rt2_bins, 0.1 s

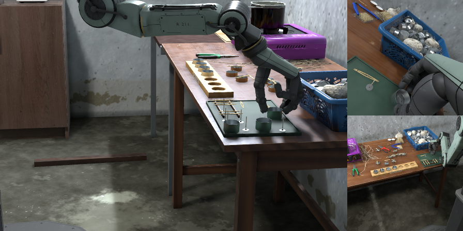R 679 -239 37, 0 0 -100, 100 -10 0, 35, tips 19 27 149, 31 79 150, 8 82 150, -13 48 80. Camera 128 -1586 480, 19 93 -31, 98 -20 1

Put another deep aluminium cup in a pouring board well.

0 128 128 128 128 128 128 215 128 128 128 128 128 128 128 128 128 128 128 127
